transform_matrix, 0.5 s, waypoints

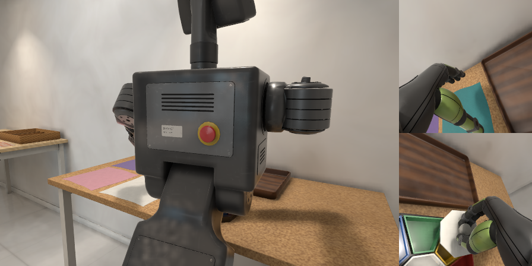R 333 17 103, 0 -1 -100, 78 -63 1, 14, tips 15 31 124, 24 59 125, 6 61 125, -10 43 56, -22 42 51. L 546 198 210, 0 0 -100, -100 0 0, 96, tips 15 12 123, 21 -106 124, 4 -106 125, -13 -107 122, -28 -104 102. Base. Camera -499 -218 386, 91 40 -14, 40 -91 1
right matrix: 0.627 0.779 0.005 0.333 0.779 -0.627 -0.008 0.017 -0.003 0.008 -1.000 0.103; gripper: 0.014; thumb: 0.015 0.031 0.124; index: 0.024 0.059 0.125; middle: 0.006 0.061 0.125; ring: -0.010 0.043 0.056; little: -0.022 0.042 0.051
left matrix: 0.000 -1.000 -0.003 0.546 -1.000 0.000 -0.001 0.198 0.001 0.003 -1.000 0.210; gripper: 0.096; thumb: 0.015 0.012 0.123; index: 0.021 -0.106 0.124; middle: 0.004 -0.106 0.125; ring: -0.013 -0.107 0.122; little: -0.028 -0.104 0.102
base: 0.000 0.000 0.000

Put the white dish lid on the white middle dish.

right matrix: 0.640 0.769 0.000 0.281 0.769 -0.640 -0.002 0.075 -0.001 0.001 -1.000 0.104; gripper: 0.000; thumb: 0.017 0.047 0.119; index: 0.022 0.051 0.122; middle: 0.006 0.054 0.122; little: -0.022 0.041 0.051
